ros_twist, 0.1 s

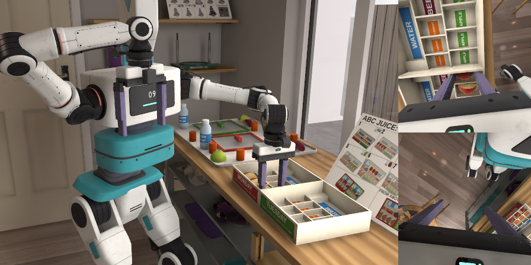R 316 -197 1098, 0 0 -100, 0 100 0, 128. L 527 154 840, 0 0 -100, -48 -88 0, 58. Base. Camera 1111 -876 1394, -63 72 -29, 75 66 0

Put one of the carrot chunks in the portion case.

right_twist: {linear: {x: 0.000, y: 0.000, z: 0.000}, angular: {x: 0.00, y: 0.00, z: 0.00}}
right_gripper: {position: 0.128}
left_twist: {linear: {x: -0.006, y: -0.013, z: 0.000}, angular: {x: 0.00, y: 0.00, z: 0.00}}
left_gripper: {position: 0.058}
cmd_vel: {linear: {x: 0.000, y: 0.000}, angular: {z: 0.00}}
